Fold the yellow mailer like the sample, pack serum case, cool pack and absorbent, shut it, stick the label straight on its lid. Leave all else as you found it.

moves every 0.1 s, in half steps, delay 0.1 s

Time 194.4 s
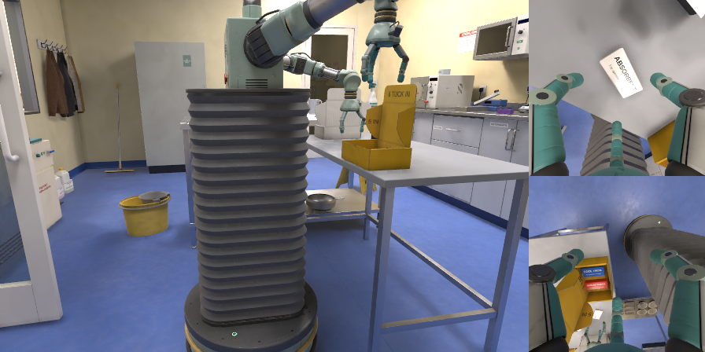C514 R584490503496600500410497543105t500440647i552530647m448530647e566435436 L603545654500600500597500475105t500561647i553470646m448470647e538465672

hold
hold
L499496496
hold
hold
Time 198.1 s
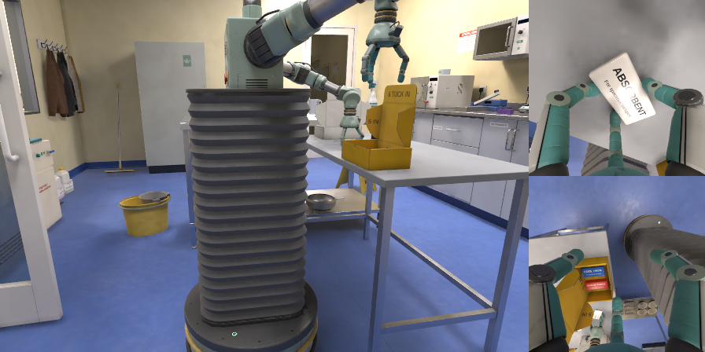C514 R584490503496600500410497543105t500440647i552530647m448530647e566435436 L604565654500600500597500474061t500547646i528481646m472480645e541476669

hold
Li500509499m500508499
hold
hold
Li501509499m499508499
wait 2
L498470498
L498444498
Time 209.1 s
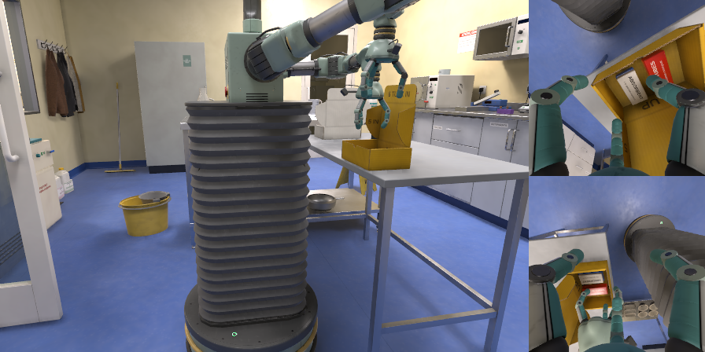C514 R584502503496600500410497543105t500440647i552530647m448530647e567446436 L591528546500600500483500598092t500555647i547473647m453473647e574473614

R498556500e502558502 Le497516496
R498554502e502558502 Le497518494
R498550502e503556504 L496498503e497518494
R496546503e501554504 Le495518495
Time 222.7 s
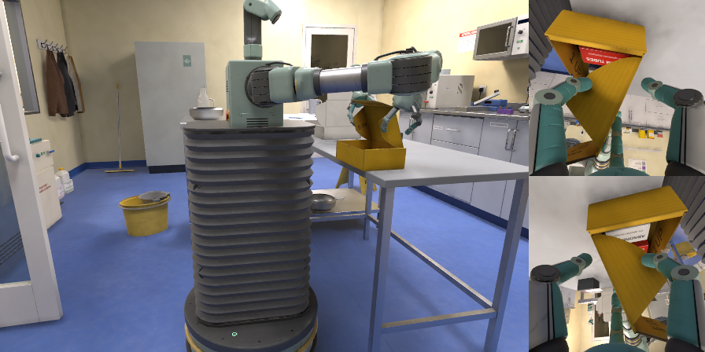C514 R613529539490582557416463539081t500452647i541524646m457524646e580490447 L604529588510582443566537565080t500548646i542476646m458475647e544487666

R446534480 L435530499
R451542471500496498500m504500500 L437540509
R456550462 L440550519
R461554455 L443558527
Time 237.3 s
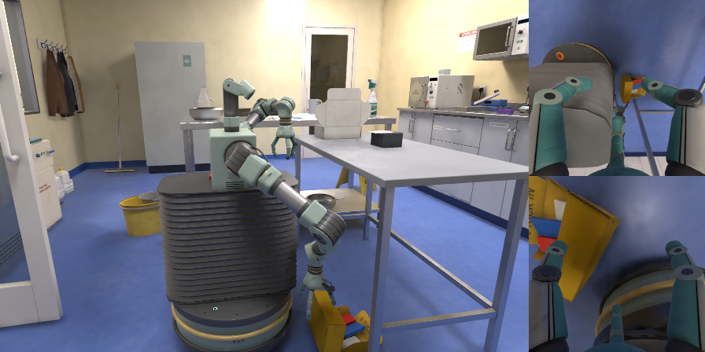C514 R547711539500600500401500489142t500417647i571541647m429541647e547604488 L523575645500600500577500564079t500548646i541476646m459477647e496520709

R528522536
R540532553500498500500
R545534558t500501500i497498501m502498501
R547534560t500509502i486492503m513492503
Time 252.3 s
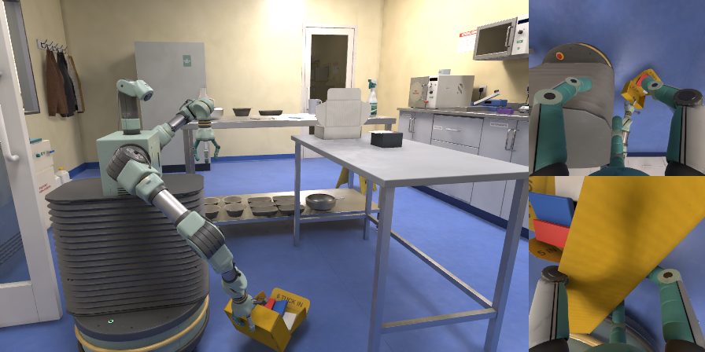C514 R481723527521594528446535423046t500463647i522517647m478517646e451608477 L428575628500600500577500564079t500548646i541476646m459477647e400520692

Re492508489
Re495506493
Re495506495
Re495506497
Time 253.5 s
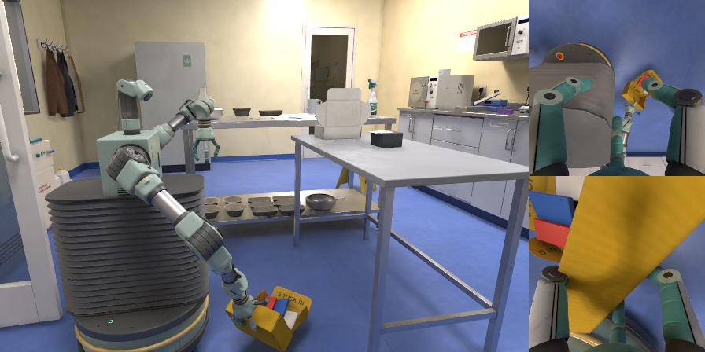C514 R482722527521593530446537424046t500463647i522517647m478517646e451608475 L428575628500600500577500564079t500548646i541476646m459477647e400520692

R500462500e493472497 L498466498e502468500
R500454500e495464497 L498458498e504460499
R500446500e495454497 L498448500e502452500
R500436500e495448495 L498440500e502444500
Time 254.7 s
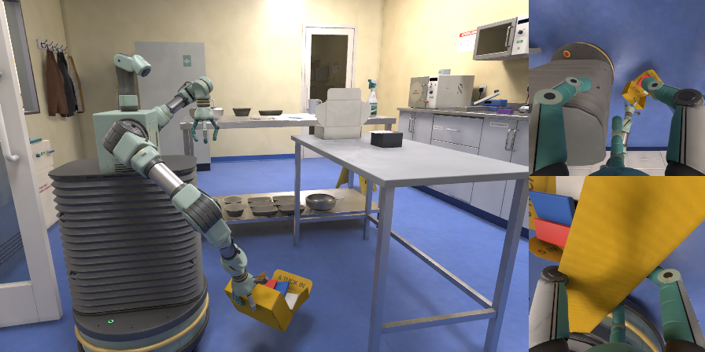C514 R482697527521593530446537424046t500463647i522518647m478517646e451584474 L428550628500600500577500564079t500548646i541476646m459477647e400496692

R500434498e495442497 L498434498e502438500
R500434500e495444497 L498438498e504440499
R500434500e495444497 L498436498e502440500
R498436500e495444497 L498438498e502442500
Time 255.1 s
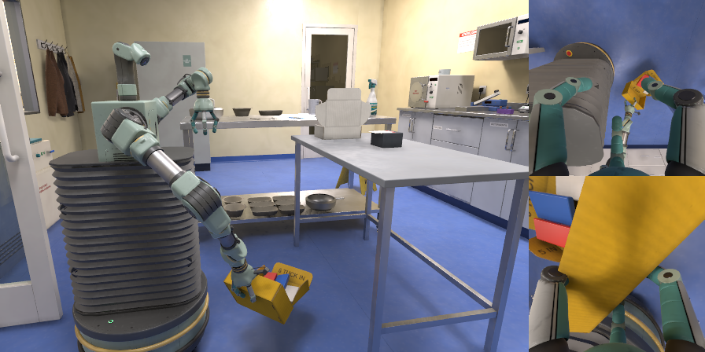C514 R482688527521593530446537424046t500463647i522518647m478517646e451575474 L428541628500600500577500564079t500548646i541476646m459477647e400487692

R498436500e495446497 L498438500e502442500
R498434500e495444497 L498438500e502442500
R500434500e495444497 L498438500e502440500
R500432500e495442497 L498436500e502440500
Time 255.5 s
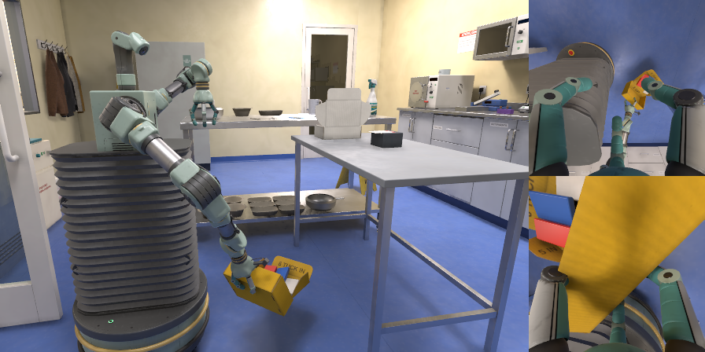C514 R482679527521593530446537424046t500463647i522518647m478517646e451566474 L428532628500600500577500564079t500548646i541476646m459477647e400478692

R500434500e496444499 L498438498e504440499
R500434500e495442497 L498434498e502440500
R498436498e495444497 L498438498e502440500
R498438498e496446499 L498438498e502442500
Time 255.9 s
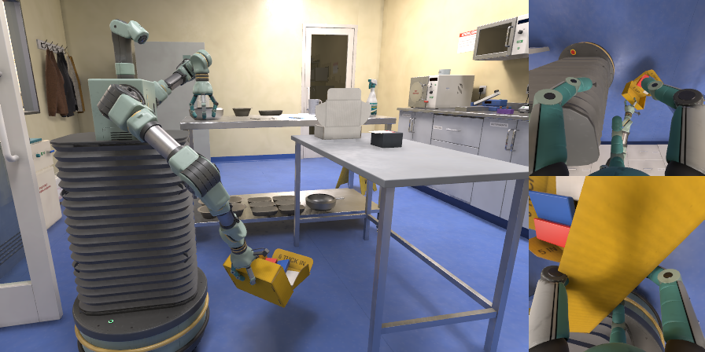C514 R482669527521593530446537424046t500463647i522518647m478517646e451556474 L428522628500600500577500564079t500548646i541476646m459477647e400468692

R498436500e495444497 L498438500e502442500
R500436500e496446499 L496440501e502442500
R500434500e495444497 L498438500e502442500
R500434500e495444497 L496438499e502440500
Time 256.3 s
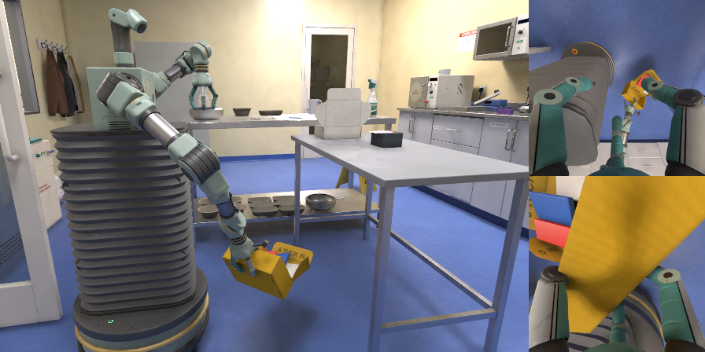C514 R482660527521593530446537424046t500463647i522518647m478517646e451547474 L428513628500600500577500564079t500548646i541476646m459477647e400459692

R498434500e495444497 L498436498e504440499
R498434500e495444497 L498436498e504440499
R498436500e496444499 L498438498e504440499
R500434500e495444497 L498436500e502440500
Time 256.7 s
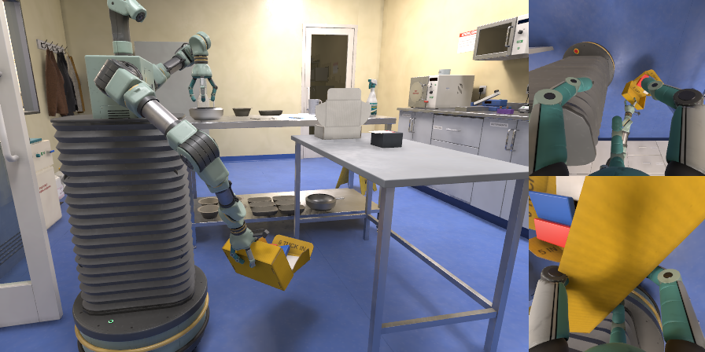C514 R482651527521593530446537424046t500463647i522518647m478517646e451538474 L428504628500600500577500564079t500548646i541476646m459477647e400450692

R500436500e496444499 L498438500e502442500
R500436500e496444499 L498438500e502442500
R498434498e495442497 L496438499e502440500
R498434500e495442497 L496436499e502440500
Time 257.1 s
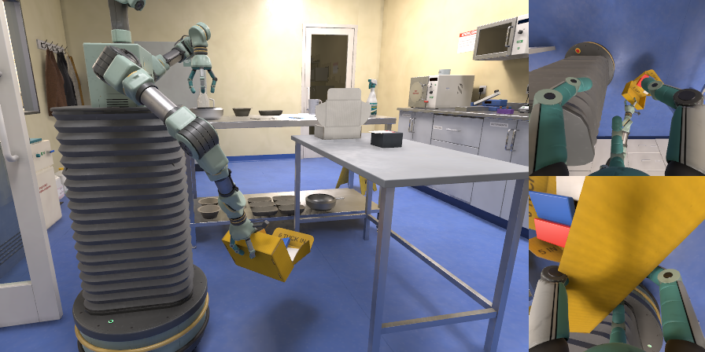C514 R482642527521593530446537424046t500463647i522518647m478517646e450529474 L428495628500600500577500564079t500548646i541476646m459477647e400441692

R498434500e495442497 L496438499e502440500
R498434500e495444497 L498436498e504440499
R498436500e496444499 L498440498e504440499
R498440500e496446503 L498442498e504442499
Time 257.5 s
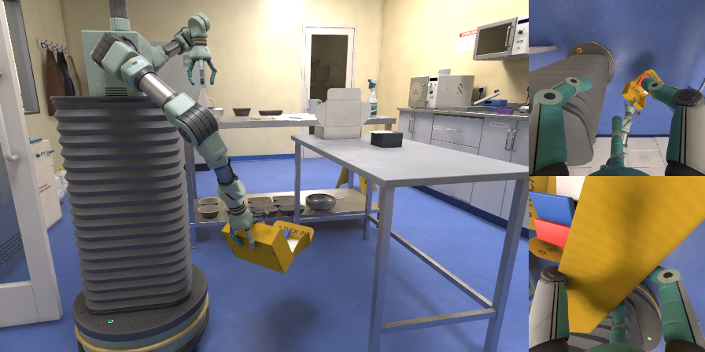C514 R482633527521593530446537424046t500463647i522518647m478517646e450520474 L428485628500600500577500564079t500548646i541476646m459477647e400432692

R500448498e495450507 L498450500e506446501
R498456498e495460507 L498458500e504456501
R498466498e495472505 L498468500e502468500
R498474500e498484500 L498478498
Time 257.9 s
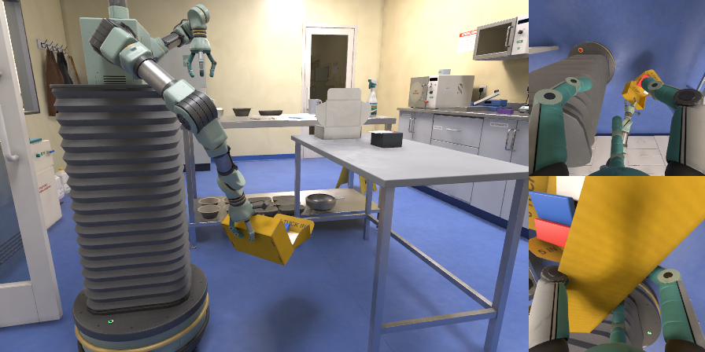C514 R482625527521593530446537424046t500463647i522518647m478517646e450511475 L428477628500600500577500564079t500548646i541476646m459477647e400423692

Re498496498
Re500500498 L496492499
Re497504496
Re497506496
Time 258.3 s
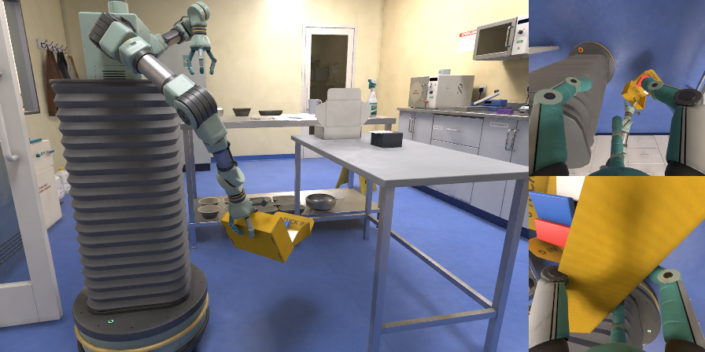C514 R482623527521593530446537424046t500463647i522518647m478517646e450509475 L428475628500600500577500564079t500548646i541476646m459477647e400420692

Re497506496
Re498506498
Re498506498
Re498506498
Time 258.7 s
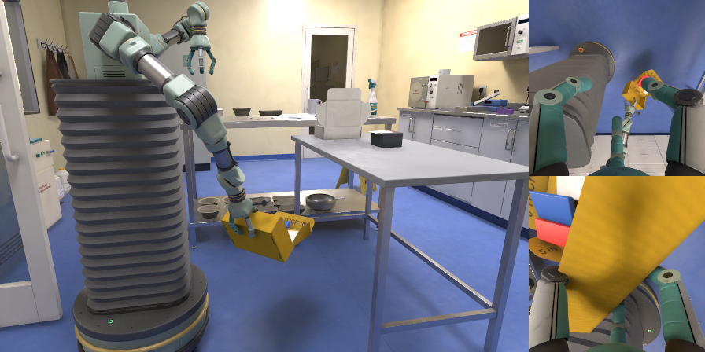C514 R482622527521593530446537424046t500463647i522518647m478517646e450509475 L428475628500600500577500564079t500548646i541476646m459477647e400420692

Re498506498
R500490500e497502494
R501474504505500495500e498494484
R501458506e498486476
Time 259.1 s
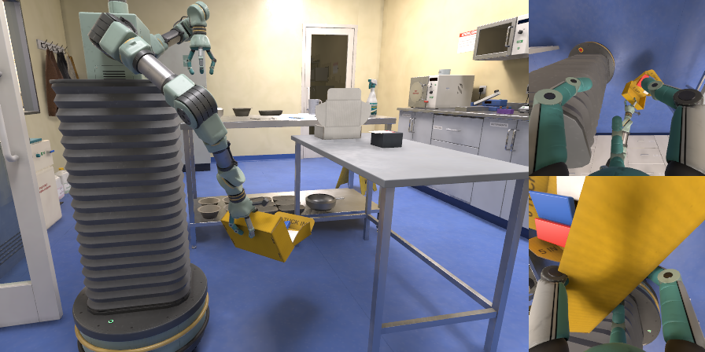C514 R482622527521593530446537424046t500463647i522518647m478517646e450509475 L428475628500600500577500564079t500548646i541476646m459477647e400420692

R501444508507500495500e499478468
R501438510507498495500e499476466
R501436510507498495500e501474467
R501434510e501472467
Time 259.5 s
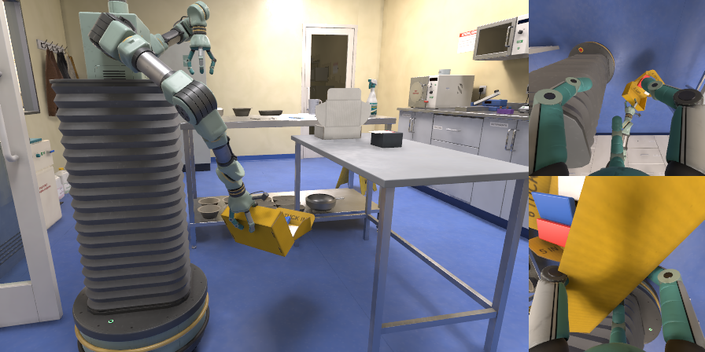C514 R482616528522592531447538425046t500463647i522518647m478517646e451505471 L428475628500600500577500564079t500548646i541476646m459477647e400420692

R499428510507500495500e503468467
R501418510e505462467
R500410512e505456467
R499406510e505452467
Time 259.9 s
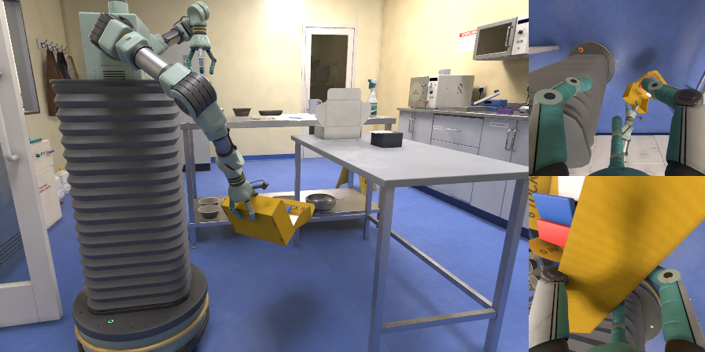C514 R483606530523591533448540425046t500463647i522518647m478517646e451500466 L428475628500600500577500564079t500548646i541476646m459477647e400420692

R499404510506500497500e506452469
R499404510e506450471
R499404510506500497500e506450473
R497404510e504450475
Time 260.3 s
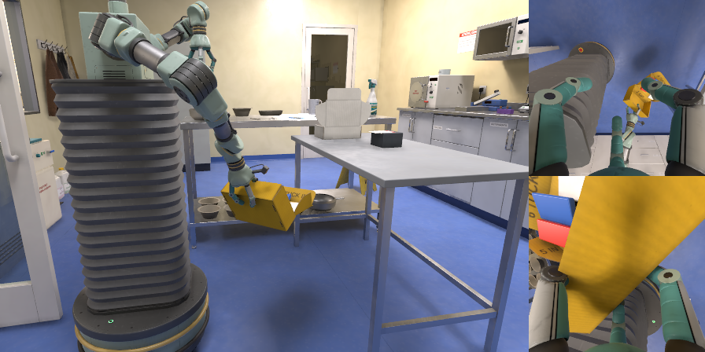C514 R483593531524591533448541425046t500463647i522518647m478517646e453492461 L428475628500600500577500564079t500548646i541476646m459477647e400420692

R497404510505500495500e505450479
R497404510e503450479
R499404510e503450481
R499404510506500497500e502452484
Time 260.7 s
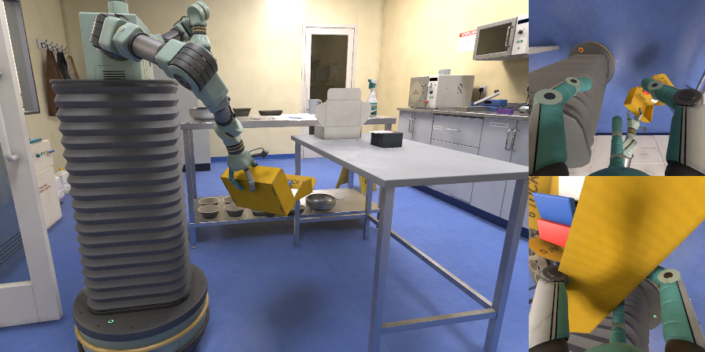C514 R483579533525591534448542426047t500463647i522518647m478517646e454483458 L428475628500600500577500564079t500548646i541476646m459477647e400420692

R500406512e502452486
R500406512506500497500e503452490
R500406514e503450490
R500404514506498497500e503448492
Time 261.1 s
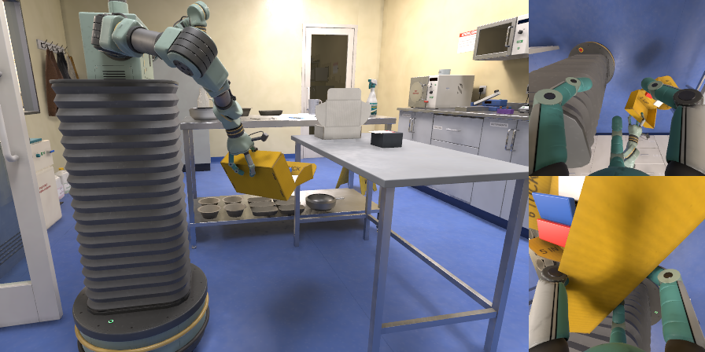C514 R483565534525590535448543426047t500463647i522518647m478518646e454475455 L428475628500600500577500564079t500548646i541476646m459477647e400420692

R500404516e503450495
R500404516e504452499
R500406516e502452498
R500406516e502450500
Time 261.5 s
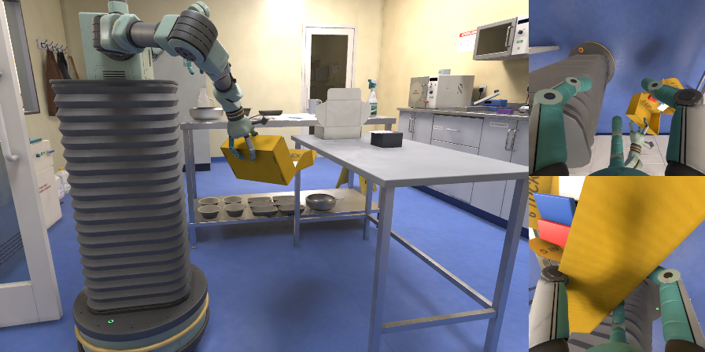C514 R484551537525590535448543426047t500463647i522518647m478518646e455467454 L428475628500600500577500564079t500548646i541476646m459477647e400420692

R502404516e502448502
R502406516e504454501
R502412516e503456504 Le502500500
R500416514e503460504 Le500498500
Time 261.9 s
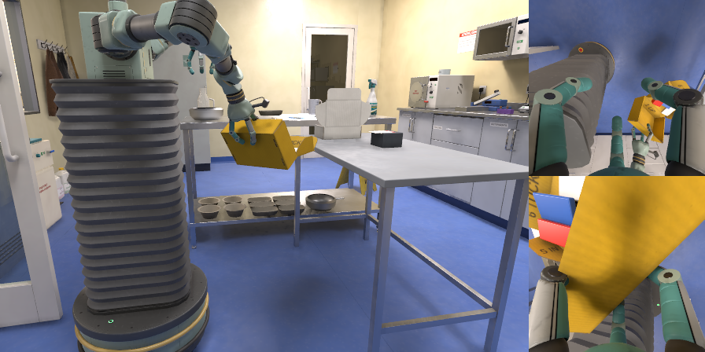C514 R484538539525590535448543426047t500463647i522518647m478518646e456458454 L428475628500600500577500564079t500548646i541476646m459477647e400420692

R502428514e501464508
R501438510e501472508
R503446510e503476506 Le504506499
R503452508e499480504
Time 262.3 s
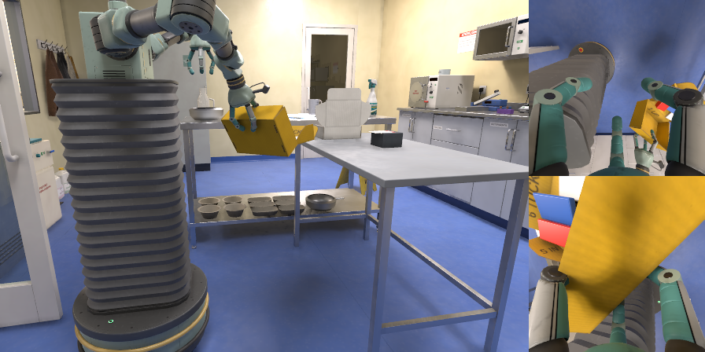C514 R485527542525590535448543426047t500463647i522518647m478518646e456452455 L428475628500600500577500564079t500548646i541476646m459477647e400420692

Re501490504
R498480502
hold
hold
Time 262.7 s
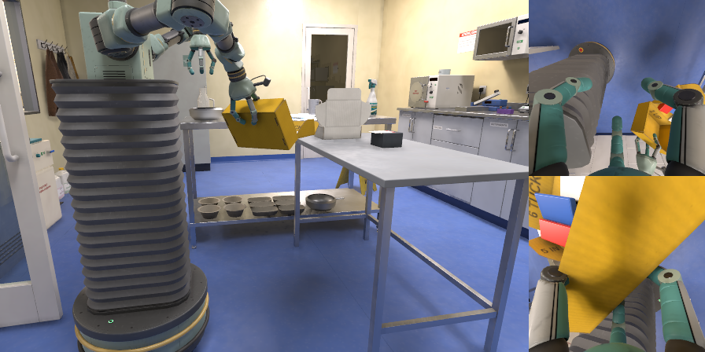C514 R486521543525590535448543426047t500463647i522518647m478518646e456449456 L428475628500600500577500564079t500548646i541476646m459477647e400420692

hold
R498496498
hold
hold
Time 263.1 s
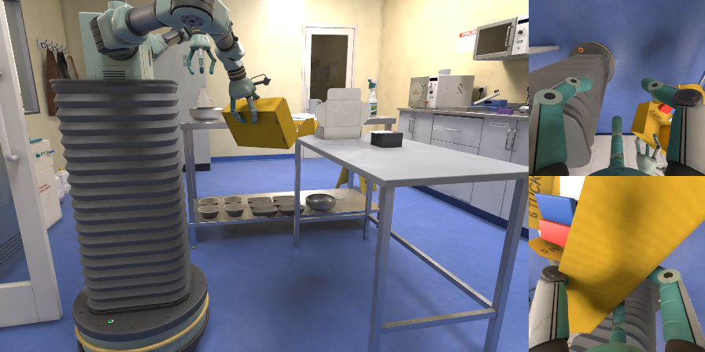C514 R486521543525590536449543426047t500463647i522518647m478518646e456448455 L428475628500600500577500564079t500548646i541476646m459477647e400420692

R496496499
hold
hold
hold
hold
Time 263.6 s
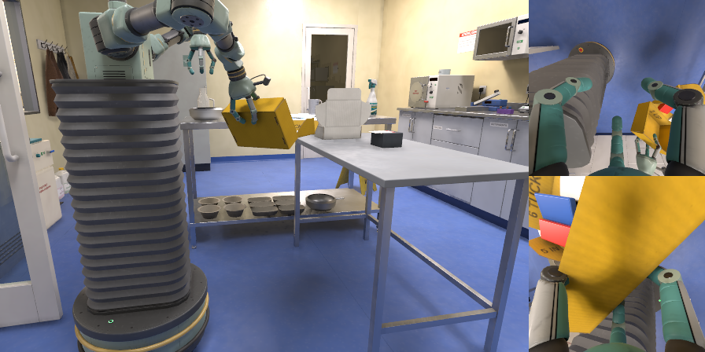C514 R485521542525590536449543426047t500463647i522518647m478518646e456449455 L428475628500600500577500564079t500548646i541476646m459477647e400420692

B502500500
B506499500
B512498500
B519496500
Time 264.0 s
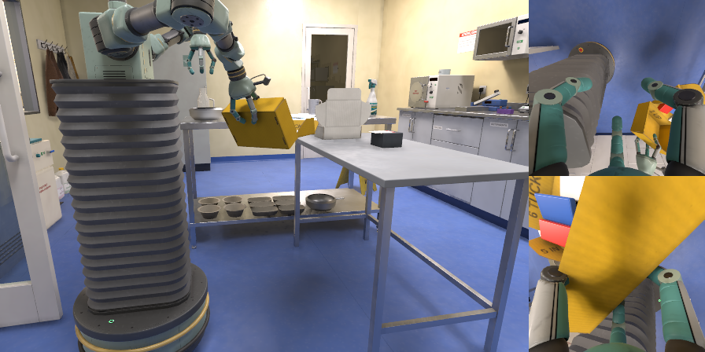C514 R486521542525590536449544426047t500463647i522518647m478518646e457449455 L429475628500600500577500564079t500548646i541476646m459477647e401420692

B525495500
B531494500
L502498498 B536493500
B541492500
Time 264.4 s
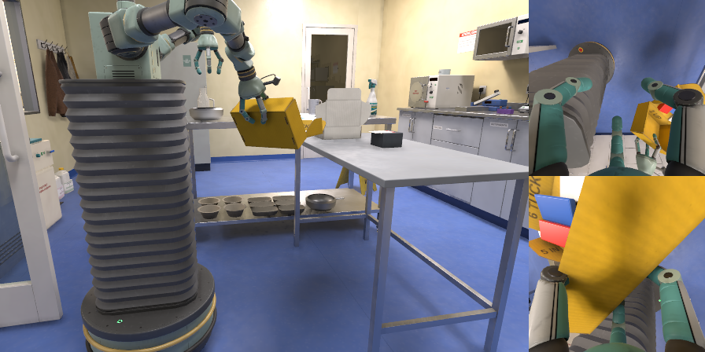C514 R496521542525590536448543426047t500463647i522518647m478518646e467449455 L438475628500600500577500564079t500548646i541476646m459477647e410420692

B545492500
B549491500
R498496498 B552490500
B555490500
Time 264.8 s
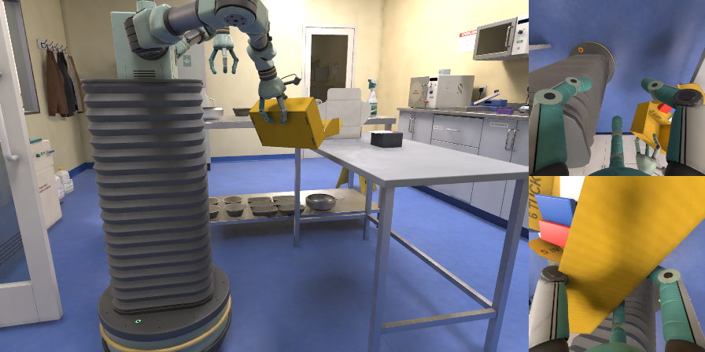C514 R513521542525590536449544426047t500463647i522518647m478518646e484449455 L456475628500600500577500564079t500548646i541476646m459477647e428420692

B558490500
B560489500
B561488500
B561488500
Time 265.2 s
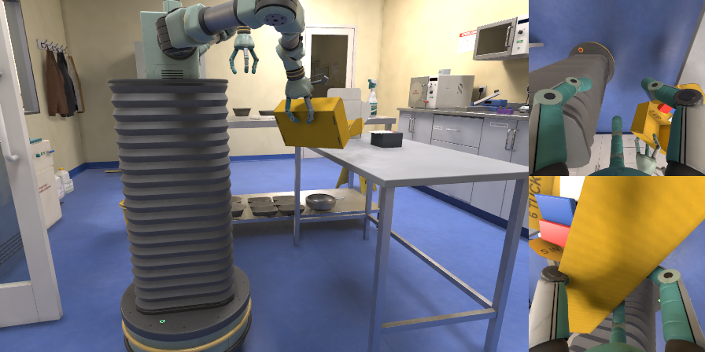C514 R537521542525590536449543426047t500463647i522518647m478518646e508449455 L480475628500600500577500564079t500548646i541476646m459477647e452420692

B561489500
B560489500
B558489500
B556489500
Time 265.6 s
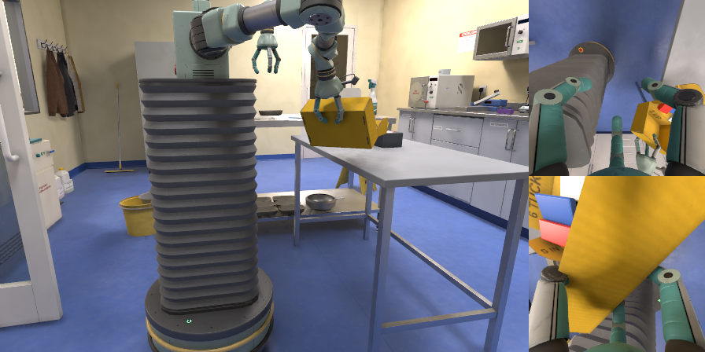C514 R562521541525590536448543426047t500463647i522518647m478518646e532449454 L505475627500600500577500564079t500548646i541476646m459477647e476420691

B553490500
B550491500
B546492500
B542492500
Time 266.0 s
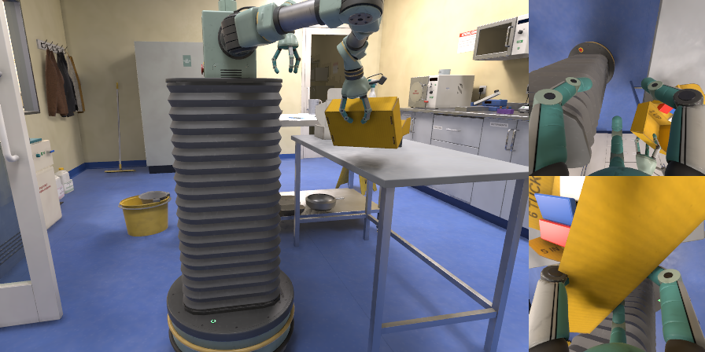C514 R584521541525590536448543426047t500463647i522518647m478518646e554449454 L527475627500600500577500564079t500548646i541476646m459477647e498420691

B537493500
B532494500
B527495500
B521496500
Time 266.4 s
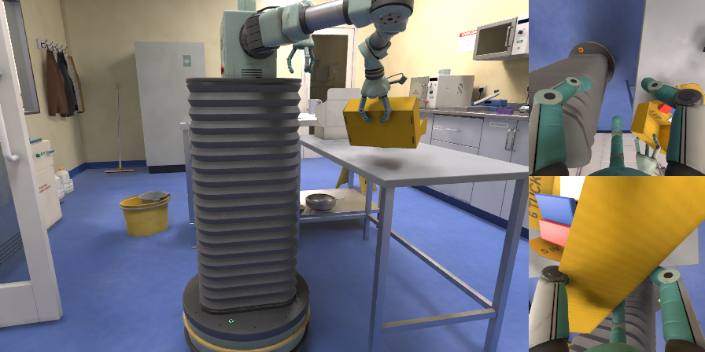C514 R600521541525590536448543426047t500463647i522518647m478518646e570449454 L543475627500600500577500564079t500548646i541476646m459477647e514420691

B514497500
B508499500
hold
hold
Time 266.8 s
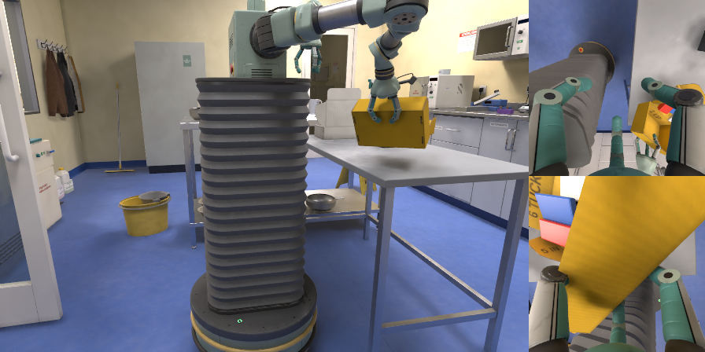C514 R606521541525590536448543426047t500463647i522518647m478518646e576449454 L549475627500600500577500564079t500548646i541476646m459477647e520420691

hold
hold
hold
R502514502502500500500
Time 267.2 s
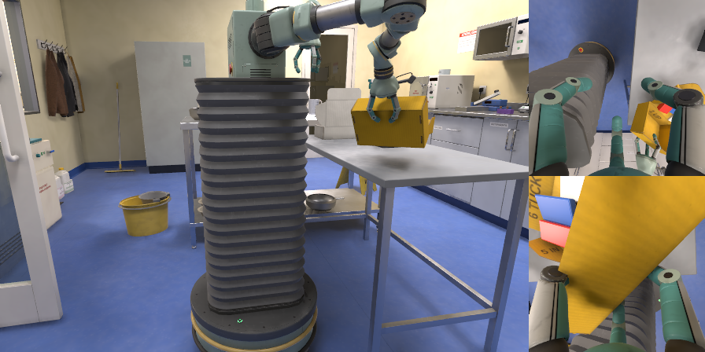C514 R606521541525590536449544426047t500463647i522518647m478518646e577449454 L548475627500600500577500564079t500548646i541476646m459477647e521420691

R501532504500500500500
R499546504498500500500
R499552506496500501500
R503550508494500503500
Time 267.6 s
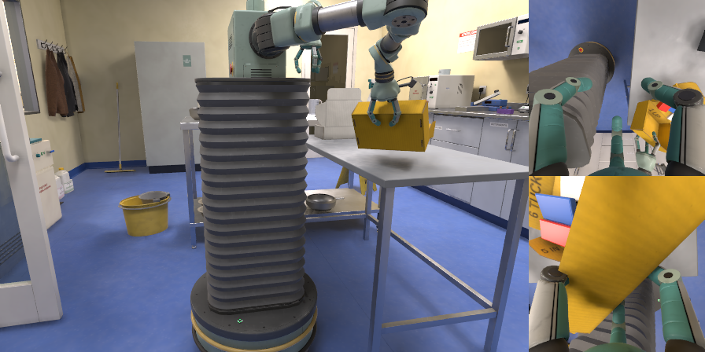C514 R606525541524591534448542425047t500463647i522518647m478518646e578451455 L549475627500600500577500564079t500548646i541476646m459477647e521420691

R506548511493500505500
R508546513491500507500
R511542517489500510500
R513534520484500513500
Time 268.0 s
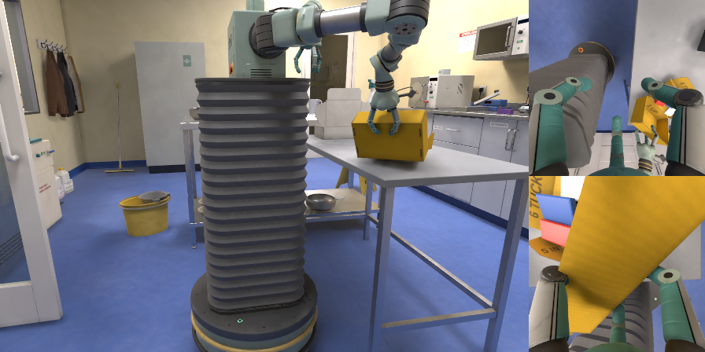C514 R607533543521593529447536423047t500463647i522518647m478518646e582454461 L549475627500600500577500564079t500548646i541476646m459477647e521420691

R518524526480500515500
R520514529474500518500
R523508533471500520500
R523506535469500523500
